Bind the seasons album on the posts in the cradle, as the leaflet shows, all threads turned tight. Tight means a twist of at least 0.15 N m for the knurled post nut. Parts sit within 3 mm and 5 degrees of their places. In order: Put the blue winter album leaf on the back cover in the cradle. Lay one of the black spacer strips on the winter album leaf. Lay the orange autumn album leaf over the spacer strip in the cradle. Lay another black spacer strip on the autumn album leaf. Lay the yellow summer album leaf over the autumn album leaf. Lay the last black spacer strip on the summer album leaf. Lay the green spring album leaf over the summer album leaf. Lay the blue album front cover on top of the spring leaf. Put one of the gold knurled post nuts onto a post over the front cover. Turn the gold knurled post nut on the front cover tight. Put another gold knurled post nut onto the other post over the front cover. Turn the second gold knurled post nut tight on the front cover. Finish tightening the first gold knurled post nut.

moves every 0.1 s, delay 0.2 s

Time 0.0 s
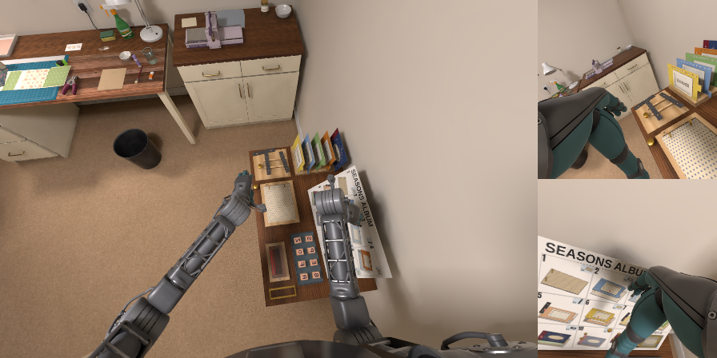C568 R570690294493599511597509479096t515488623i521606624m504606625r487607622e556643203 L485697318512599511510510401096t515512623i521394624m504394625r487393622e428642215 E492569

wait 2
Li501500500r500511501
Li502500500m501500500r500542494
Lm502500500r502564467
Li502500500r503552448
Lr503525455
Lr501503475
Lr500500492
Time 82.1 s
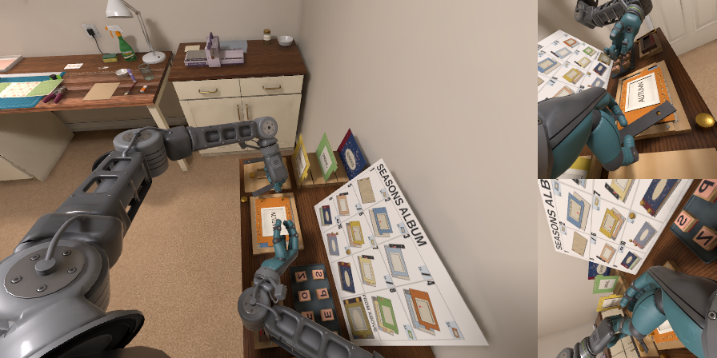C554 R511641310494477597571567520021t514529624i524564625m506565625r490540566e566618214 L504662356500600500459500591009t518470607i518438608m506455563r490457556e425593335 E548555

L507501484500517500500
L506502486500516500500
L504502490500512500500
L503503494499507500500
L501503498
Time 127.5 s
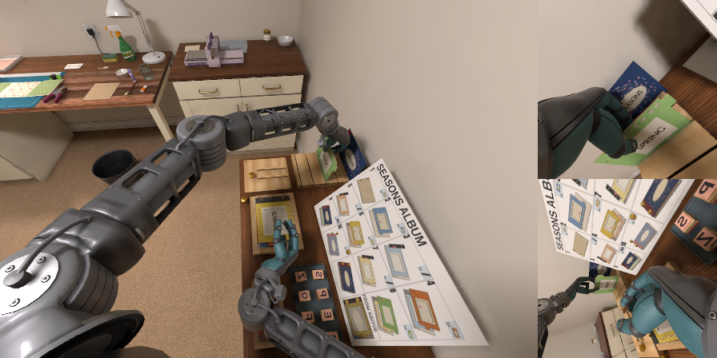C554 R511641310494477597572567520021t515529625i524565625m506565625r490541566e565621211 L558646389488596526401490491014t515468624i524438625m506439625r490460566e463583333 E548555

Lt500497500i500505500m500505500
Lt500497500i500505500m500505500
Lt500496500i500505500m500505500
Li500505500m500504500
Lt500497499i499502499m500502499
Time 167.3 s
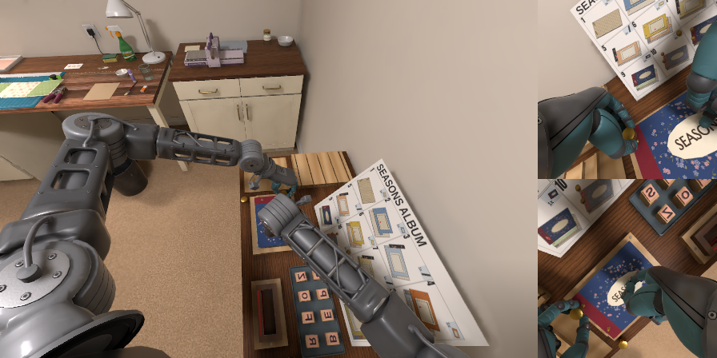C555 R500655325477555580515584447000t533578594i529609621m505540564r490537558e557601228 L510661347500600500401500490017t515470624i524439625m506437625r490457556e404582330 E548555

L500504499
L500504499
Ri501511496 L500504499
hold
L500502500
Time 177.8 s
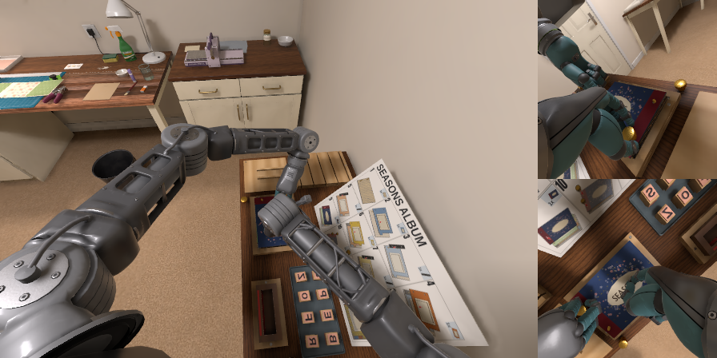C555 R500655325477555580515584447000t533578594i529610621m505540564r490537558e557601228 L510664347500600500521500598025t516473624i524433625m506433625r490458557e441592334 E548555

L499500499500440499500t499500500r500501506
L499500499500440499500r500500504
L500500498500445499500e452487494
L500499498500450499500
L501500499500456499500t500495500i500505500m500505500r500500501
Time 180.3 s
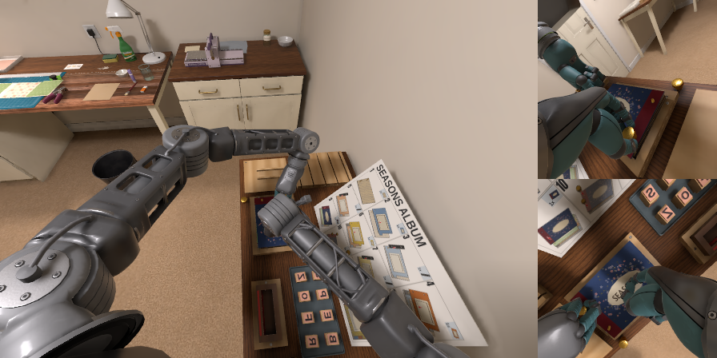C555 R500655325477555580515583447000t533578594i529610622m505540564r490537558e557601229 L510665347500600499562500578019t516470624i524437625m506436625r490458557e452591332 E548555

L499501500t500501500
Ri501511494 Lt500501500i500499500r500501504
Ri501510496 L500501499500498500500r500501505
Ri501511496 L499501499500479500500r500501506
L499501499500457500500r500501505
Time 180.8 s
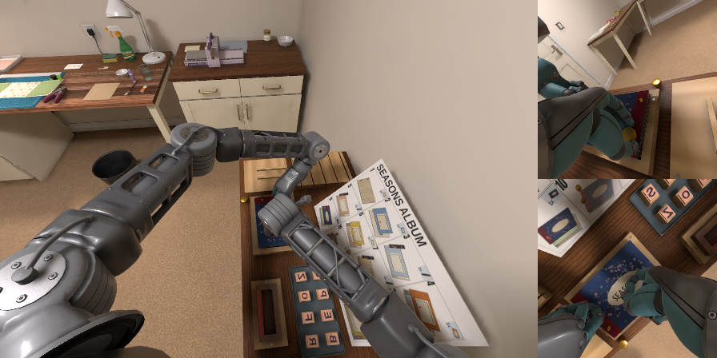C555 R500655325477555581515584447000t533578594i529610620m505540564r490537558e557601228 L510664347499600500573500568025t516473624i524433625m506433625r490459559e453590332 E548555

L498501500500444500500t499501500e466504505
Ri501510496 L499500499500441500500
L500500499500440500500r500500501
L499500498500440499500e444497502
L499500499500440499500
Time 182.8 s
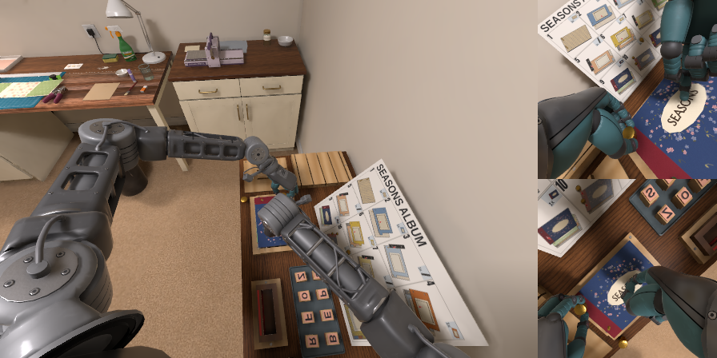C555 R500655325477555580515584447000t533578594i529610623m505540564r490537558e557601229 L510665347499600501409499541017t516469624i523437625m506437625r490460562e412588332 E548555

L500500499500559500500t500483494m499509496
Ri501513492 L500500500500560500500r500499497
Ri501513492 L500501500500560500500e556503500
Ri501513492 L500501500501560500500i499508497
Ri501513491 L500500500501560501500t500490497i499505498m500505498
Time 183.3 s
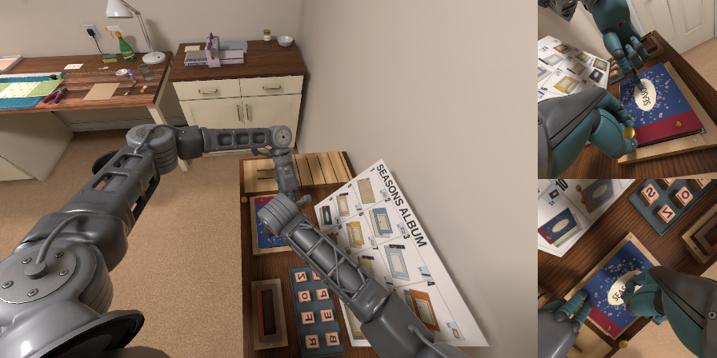C555 R500655325477555580515584447000t533578594i529609623m505540564r490537558e557601229 L510665347500600500483500599016t516469624i523437625m506438625r490459558e437592334 E548555

L499500500501560501500t500498500i500501500m500501500r500500501e539494495
L499500500501543501500t500502500i500498500m500498500
Ri501511492 L499500500501500501500t500503500i500497500m500497500
Ri502515491 L499501500501461501500
Ri501511494 L498501500501443500500e464504506
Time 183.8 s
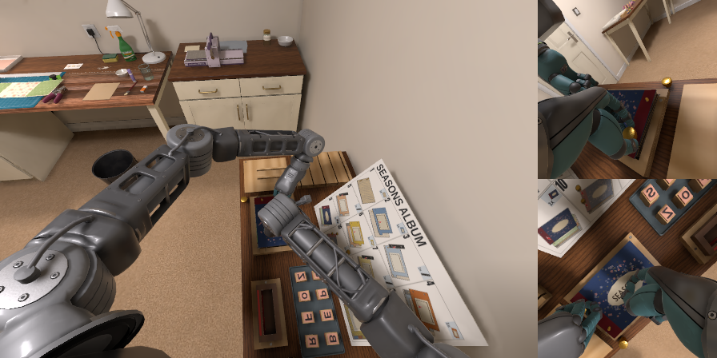C555 R500655325477555581515584447000t533578594i529610619m505540564r490537558e557601229 L510665347500600500565500576020t516471624i524436625m505436625r490459558e451591332 E548555

L499501499500440500500t499500500
Ri501509497 L499500499500440500500t500499500
L499500499500440500500t499500500i500499500m500499500r500501501e445495501
Ri501509498 L500500498500439499500r500501504
L499501498500441499500t499501500m501498500r500501506
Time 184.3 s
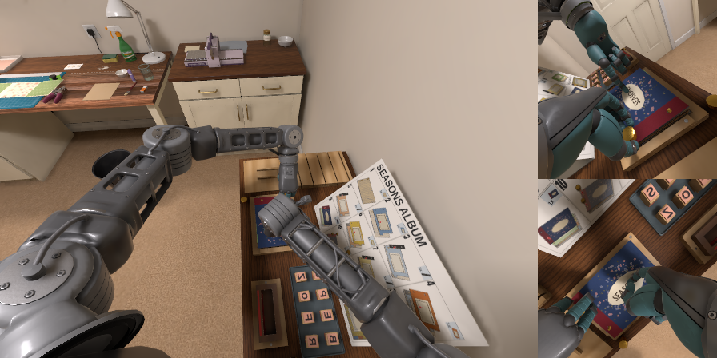C555 R500655325477555580515584447000t533578594i529612617m505540564r490537558e557601228 L510665347499600501475499597023t516472624i523434625m505435625r490459558e429592334 E548555

Ri500509498 L499501498500446499500
L500500499500450499500t500498500i500502500m501503500r500500505
Ri500509497 L500500499500457499500t500497500i500504500e473486495
Ri501511496 L500500498500463499500m500504500
Ri501510496 L500500498500467499500t500497500i500504500m500504500
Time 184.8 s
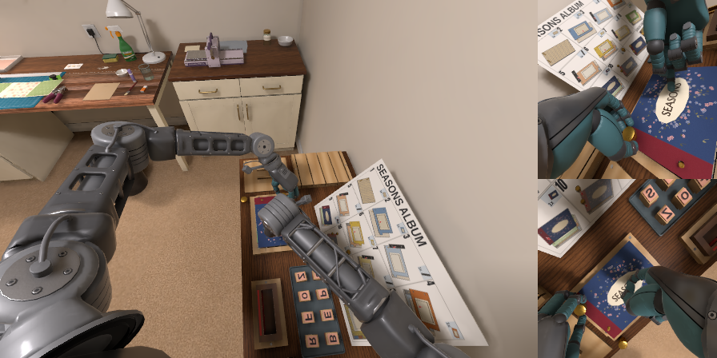C555 R500655325477555580515583447000t533578594i529611620m505540564r490537558e557601229 L510665347498600501406498535023t515472624i523434625m506434625r490460565e408586331 E548555

Ri501508497 L500500498500473499500t500498500i500501500m500501500
L500500499500493499500t502490497i500503499m500504498r500500498
L500500499500515500500t502483495i499506498m499507497r500500497
L500500500499528500500t503481494i499507498m499509496
Ri500509496 L500500500499534500500t501486496i499506498m500508497r500500497
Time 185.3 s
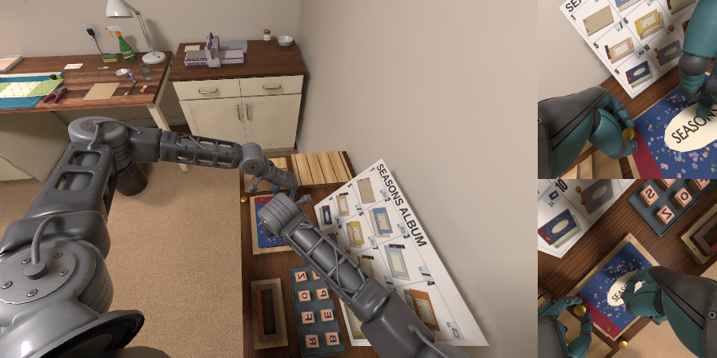C555 R500655325477555580516583447000t533578594i529610621m505540564r490537558e557601229 L510665346499600501400499500018t515470624i524437625m507436625r490460565e405584330 E548555

L500500500500540500500r500500497
L500500500500547500500t499489497m500507498
L500500500500553500500t500486496m500508497r500500497
L500500500500557500500t500484495i499507498
L500501500500559500500t500482494i499508498m500509496r500499497e555508504
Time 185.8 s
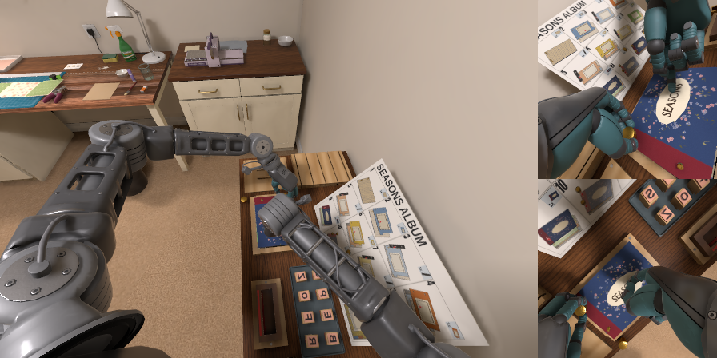C555 R500655325478555580516583447000t533578594i529610621m505540564r490537558e557601229 L510665347499600500423499563017t516469624i524438625m506437625r490460561e418590333 E548555

Ri500508497 L500501500500560500500r500499497
L500501500501560501500m499509496
L500501499501560501500t500485495i499506498m499508497r500499499e550498496
Ri501509496 L500501500501560501500t500493498i499502499m500503499
L500501500501557501500t500501500i500499500m501499500r500500501
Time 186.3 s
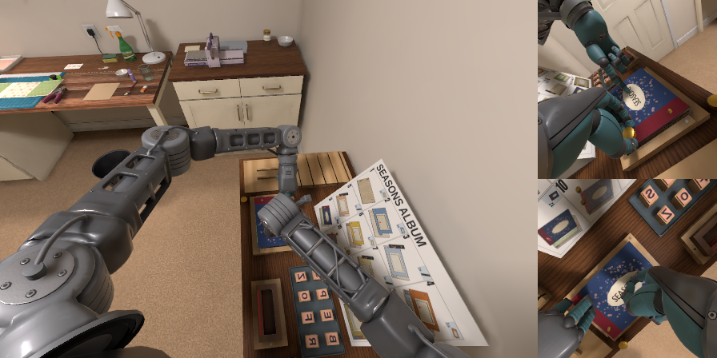C555 R500655325478556580516583447000t533578594i528610622m505540564r490537558e557601229 L510665347500600500514500599016t516469624i524438625m506437625r490459557e444593333 E548555

Ri501508496 L500501500501523501500t500503500i500497500m501497500
L499501500501479501500i500497500m500497500r500501501e489500502
Ri501510495 L498501501501449500500
Ri501509496 L498500500501441500500
Ri501509496 L499500499500439500500t499501500i500499500m500499500r500500503e449500504
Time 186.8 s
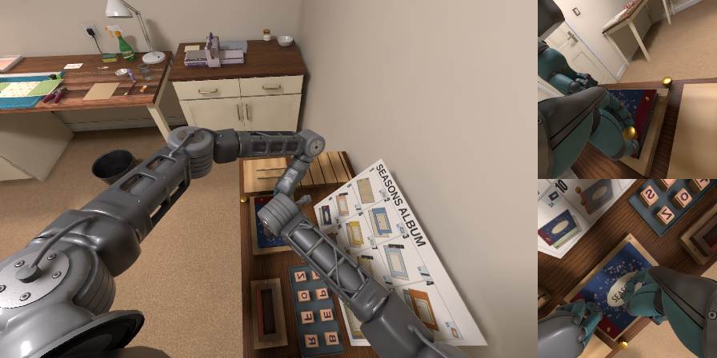C555 R500655325478556580516583447000t533578594i529609622m505540564r490537558e557601229 L510665347500600500545500589023t516472624i524435625m507434625r490459558e447593333 E548555

L499500499500439500500r500501505
L499500500500439500500
L499501499500440500500r500500503e444490496
L499500499500444499500t500501500i500499500r500500503
L499500499500448499500
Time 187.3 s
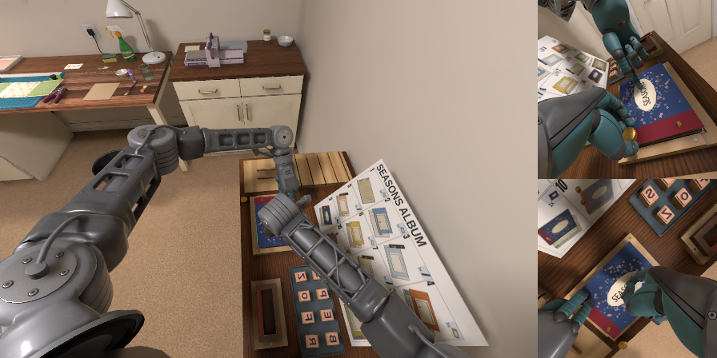C555 R500655325477555580515583447000t533578594i529610621m505540564r490537558e557601229 L510665346499600500445499584024t515473624i524434625m507433625r490460563e421591333 E548555

L499500499501453499500t500496500i500504500m500505500r500500503
L499500498500460499500t500496500i500504500
L500500499500466499500m500505500r500500501
L500501499500469500500t500501500m500501499
L500500499500482500500t500494498i499502499m499504498r500500499
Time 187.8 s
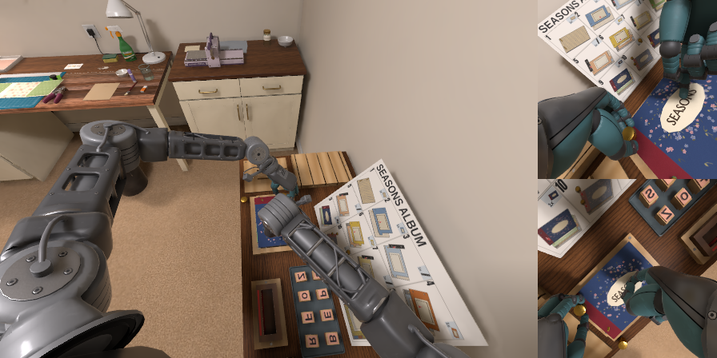C555 R500655325477555580515583447000t533578594i529610621m505540564r490537558e557601229 L510665346499600500402499517020t515471624i524436625m507436626r490460566e405586330 E548555

L500500499500505500500t501486496i499506498m499507497r500500497
L500500500500523500500t502481494i499508498m499510496
L500500500500531500500i499508498r500500497
L500500500500536500500r500500497
L500500500499543500500t499487496i499506498m500507497r500500497
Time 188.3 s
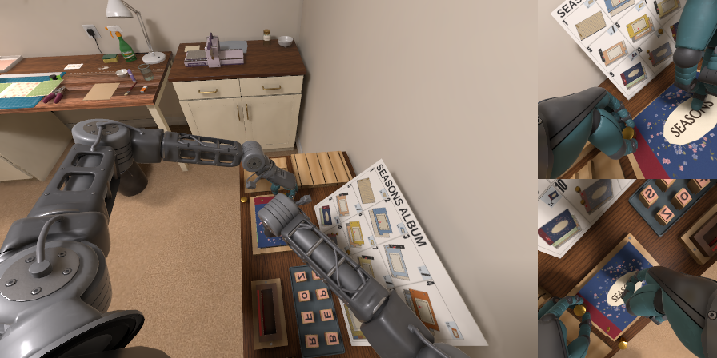C555 R500655325478555580515583447000t533578594i529610621m505540564r490537558e557601229 L510665346499600501401499516016t517469624i524438625m506437625r490460564e407586331 E548555

L500500500499550500500t499488497m500507498r500500497
Ri500509496 L500500500500555500500t499486496m500508497r500500497
L500500500500558500500t499484495i499507498
L500500500500560500500t499483494m500509496r500499497e556506503
L500500500500561500500
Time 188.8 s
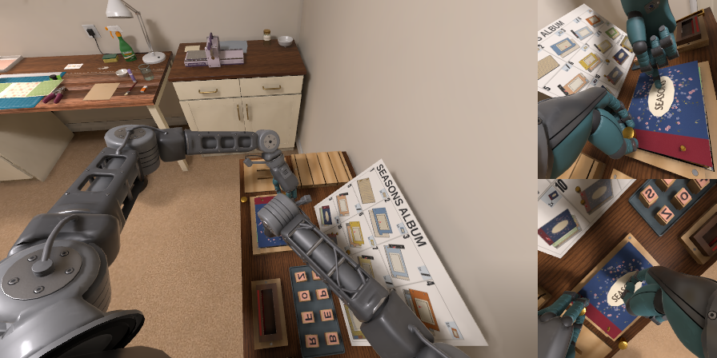C555 R500655325478555580516583447000t533578594i529610621m505540564r490537558e557601229 L510665346500600500444500583016t517469624i524438625m506438625r490460559e425593333 E548555

L500501500501560500500e553495499
L500501500501560501500t499490497i499505499m500505498
L500500500501560501500t500498500i500501500m500501500r500500501
L500501500501552501500t500502500i500498500m500498500
Ri501508497 L500501500501530501500t500503500i500497500m500497500e515494498
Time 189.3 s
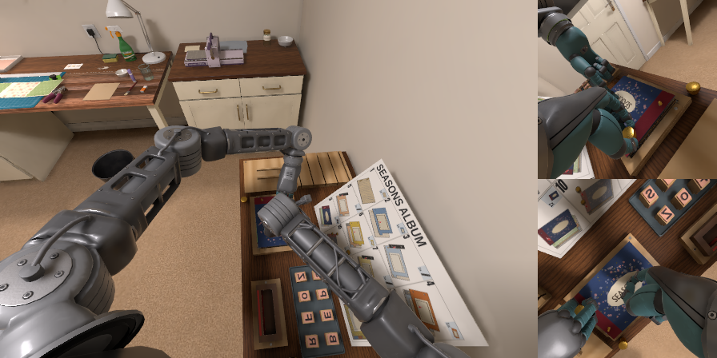C555 R500655325478555580516583447000t533578594i529610621m505540564r490537558e557601229 L510665347500600499543500590016t517469624i524438625m506438625r490459557e450592332 E548555

hold
hold
Ri501509496 L499500500501500500500t499500500i500499500m500498500r500501502
Ri501510495 Lt499501500i500499500r500501505
Lt498501500i500498500r500501506
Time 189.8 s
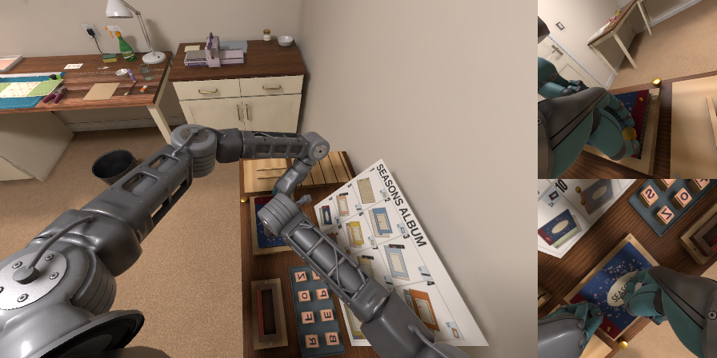C555 R500655325478555580516583447000t533578594i529610622m505540564r490537558e557601229 L510665347499600500573501568022t517472624i524435625m506435625r490459558e453591332 E548555

Lm501499500r500500505
Ri500509496 Lr500500504
hold
hold
hold
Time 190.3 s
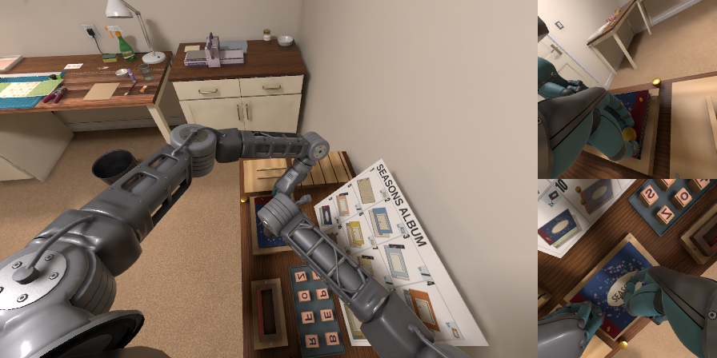C555 R500655325478555580515583447000t533578594i529610621m505540564r490537558e557601229 L510665347499600501573500568025t515473624i524433625m506433625r490460565e453591332 E548555

L499500500500477500500
L499500499500454500500
L498500500500441500500e465505505
Ri501509496 L499500499500441500500
L499500499500440499500
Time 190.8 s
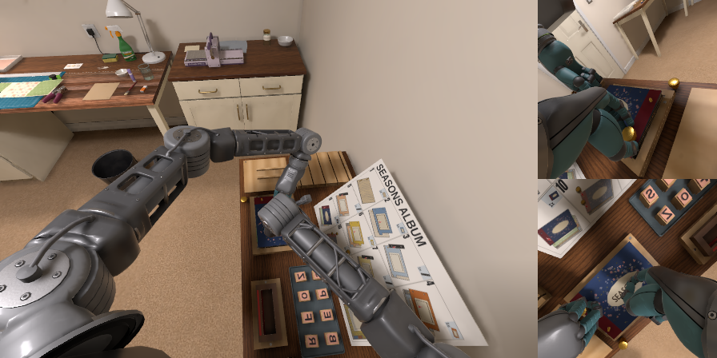C555 R500655325478555580516583447000t533578594i528610621m505540564r490537558e557601229 L510665347499600501531499595025t515473624i524433625m507433625r490460566e446592333 E548555

L499500499500440499500e445497502
L499500499499440499500
L500499499499441499500
L500499498500444499500
L500500498500449499500e460484494
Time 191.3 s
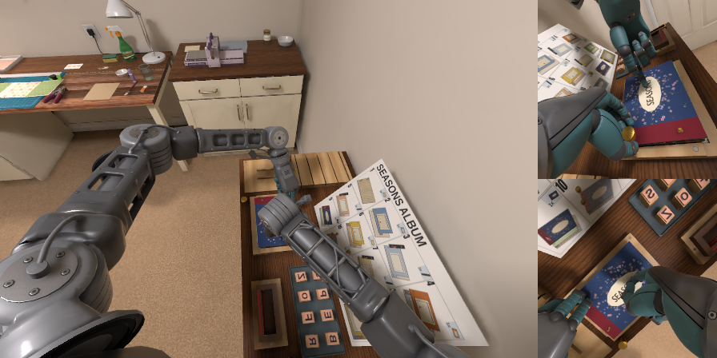C555 R500655325477555580516583447000t533578594i529610621m505540564r490537558e557601229 L510665347499600501434499575025t515473624i524433625m507433625r490460566e420591333 E548555

L500500499500455499500t500497500i500504500m500505500
L500499499500462499500
Ri501508496 L500500498500467499500t500497500i500504500m500505500
L500501498500469499500t500497500i500504500m500501500
L499500499500486499500i499501500m500503499
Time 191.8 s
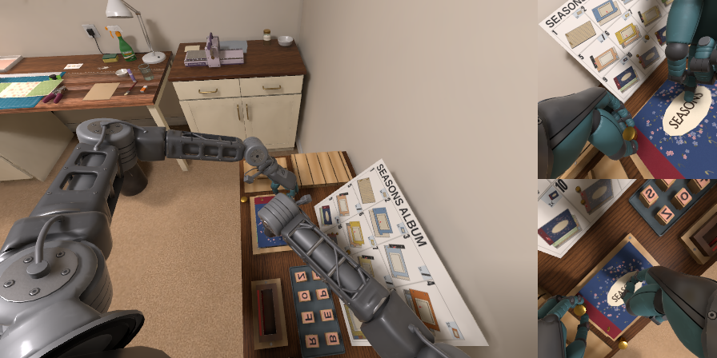C555 R500655325477555580516583447000t533578594i529610621m505540564r490537558e557601229 L510665347499600501401499510020t515471624i524436625m507436626r490460566e406585331 E548555

L499500500500509500500t501489497i499504498m499506497r500499498
L499501501500526501500t502482494i498507497m499510495r500500497
Ri501508497 L500500500499532500500i499509497
L500500500499539500500t500488497i499507499m500508498r500500497
L500500500500546500500t500489497m500507498r500500497
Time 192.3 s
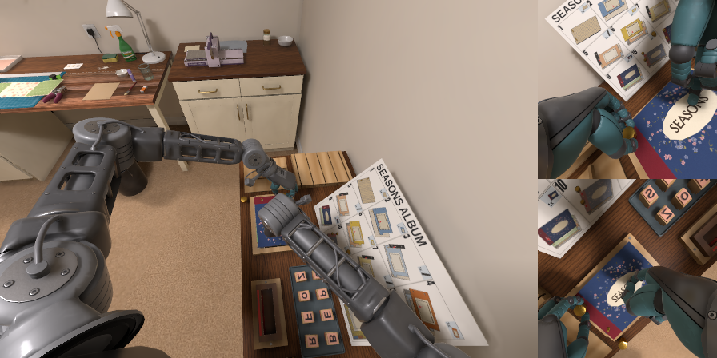C555 R500655325477555580515583447000t533578594i529610621m505540564r490537558e557601229 L510665347499600501403499524016t516468624i523437625m506437625r490460563e407586331 E548555

L500500500500553500500
L500500500500557500500t500486496i499507498m500508497r500500497
L500501500500559500500t499488497i499506498m500507498
L500501500500560500500t499486496i499507498m500508497r500499497
Ri500509496 L500501500501560501500t500484495e557499500
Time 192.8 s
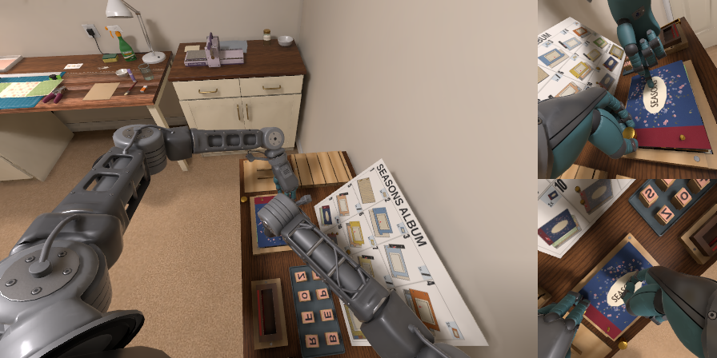C555 R500655325478555580515583447000t533578594i529610621m505540564r490537558e557601229 L510665347500600500459500591017t516469624i524438625m506438625r490460559e427593334 E548555

L500501500501560501500t500483494i499508497m500509496
L500501501501560501500t500492498i499504499m500504499
Ri501508497 L499501500501559501500t500501500i500499500m500499500r500501501e535495495
L499501500501531501500t500503500i500497500m500497500
L499501500501487501500t500504500i500496500m500496500
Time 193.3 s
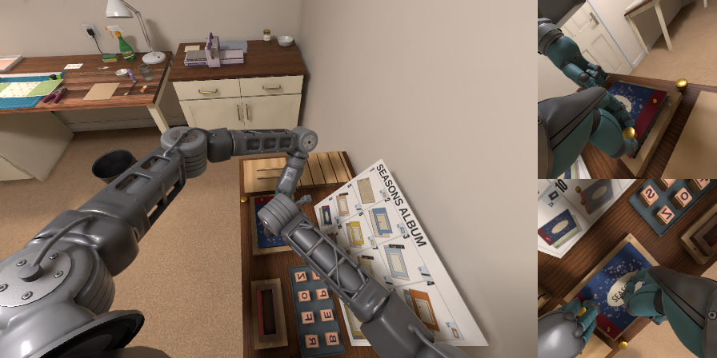C555 R500655325478555580515583447000t533578594i528610621m505540564r490537558e557601229 L510665347500600500558500582018t516470624i524437625m506437626r490459557e450592332 E548555

L498501501501453500500e472504504
Ri501509496 L498500501501441500500
L499500500500440500500t499500500i500499500m500498500r500500504e453500505
L499500499500440500500m500499500r500500505
L499500499500440499500t499500500r500500505
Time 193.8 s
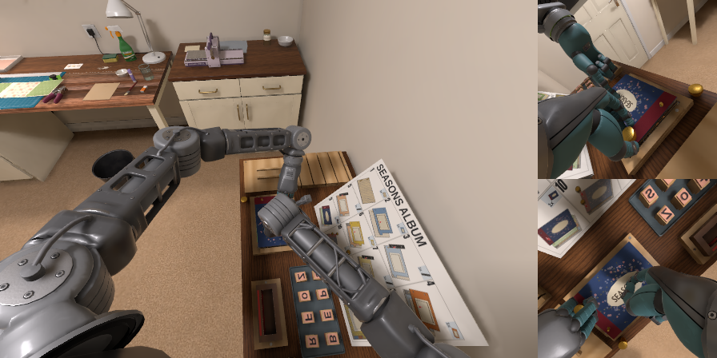C555 R500655325477555580515583447000t533578594i529610622m505540564r490537558e557601229 L510665347499600501499499600025t516474624i524433625m506433626r490460559e438593334 E548555

L499500499500439499500r500500504e442490497
L500500499500442499500r500500503
L500499499500447499500
L500500498500452499500t500496500i500505500m500506500
Ri501509496 L499500498500459499500
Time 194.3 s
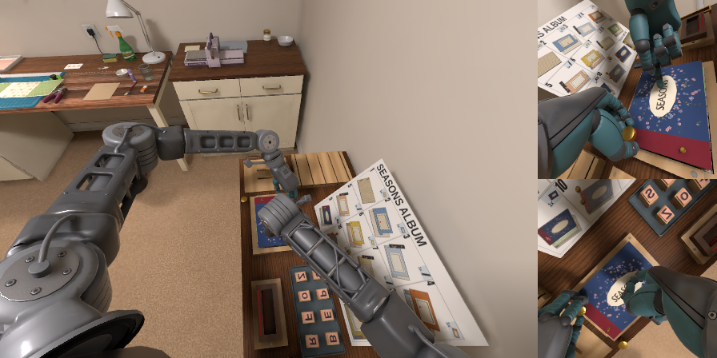C555 R500655325477555580515583447000t533578594i529610622m505540564r490537558e557601229 L510665347498600501415498553026t515474624i524433625m506433626r490460565e413589332 E548555

L500499498500465499500t500496500i500505500
L500499499500468499500t500496500i500501500m500501499
L500500499500478499500t501494499i499504499m500505498
L500500500500500500500t502486496i499507498m500508496r500500497
L500500500500520500500t502485495i499508497m500510496
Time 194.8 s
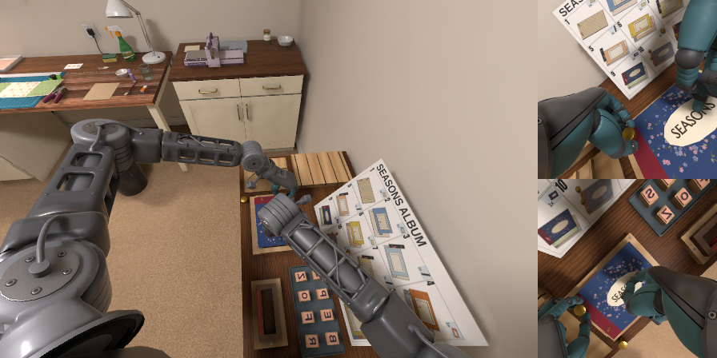C555 R500655325477555580515583447000t533578594i529610622m505540564r490537558e557601229 L510665346499600501400499497019t515470625i524437626m506436626r490460566e404585330 E548555

Ri500509495 L500500500500530500500t502487496i499507498m500509497r500500497
L500500500500536500500t500489496i499506498m500507497r500500497
L500500500500543500500r500500497
Ri500508497 L500500500500550500500t499488496
L500500500500555500500t500486496i498507498m499508497r500500497
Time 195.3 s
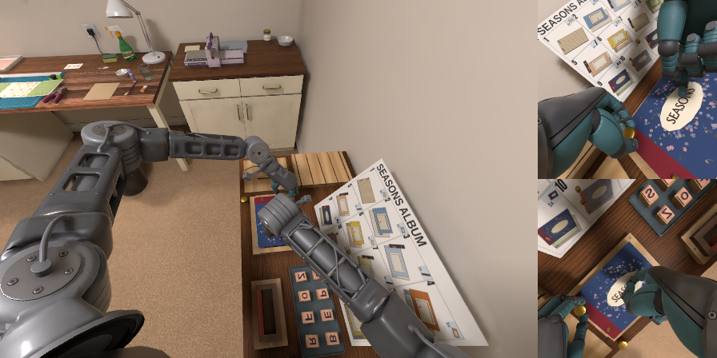C555 R500655325478555580515583447000t533578594i529610620m505540564r490537558e557601229 L510665347499600501411499546016t516469624i524438625m507438625r490460561e411589332 E548555

L500500500500559500500t500484495i498508498m499509497
L500500500500560501500t500482494i498509497m499509496r500499497
L500500500500560501500e558501501
L500501500501560501500
L500500501501560500500t500488496i499505498m500505498e548492497
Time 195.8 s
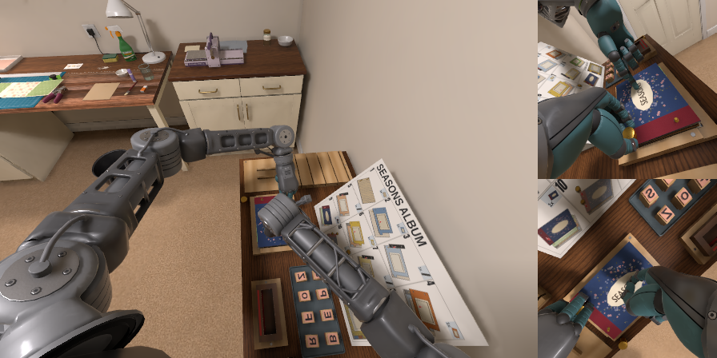C555 R500655325478555580516583447000t533578594i529610621m505540564r490537558e557601229 L510665346500600500491500600016t516469624i523439625m506438625r490459557e436594333 E548555

L500500501501560501500t500497500i500501500m500501500r500500501
Ri501508497 L500500501501546501500t500502500i500498500m500498500
Ri501507498 L500500500501505501500t500504500i500497500m500497500
L498501500501465501500m500497500e480502503
Ri501509497 L498501501501444501500
